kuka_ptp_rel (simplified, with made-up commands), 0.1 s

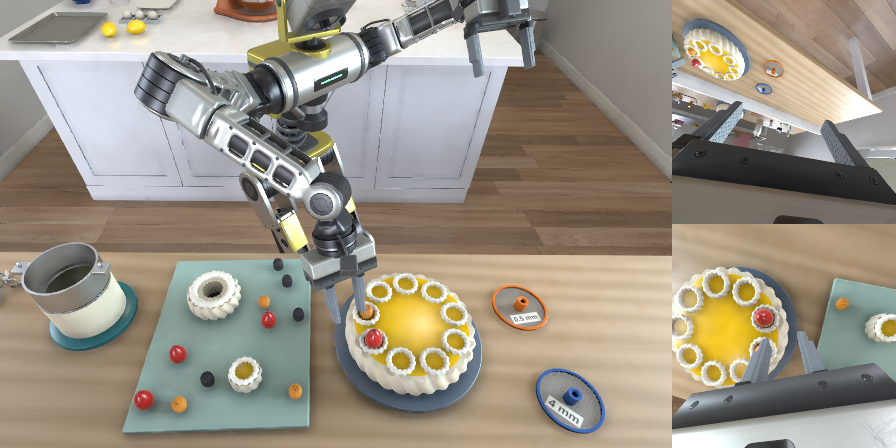R joints -40 133 23 94 -76 50 49, 529 -386 123, 36 -13 -93, -33 -94 0, 38. L joints 125 38 -81 96 -82 85 -142, 480 105 385, 56 -26 -79, 42 91 0, 110. Torso joints 371. Camera 768 -677 692, -49 52 -70, 72 69 1

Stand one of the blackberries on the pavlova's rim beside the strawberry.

R: PTP_REL {A1 3.28, A2 -2.69, A3 -2.78, A4 4.35, A5 -3.49, A6 0.40, A7 3.42}
L: PTP_REL {A1 0.06, A2 -0.04, A3 0.02, A4 -0.01, A5 0.02, A6 0.05, A7 0.03}
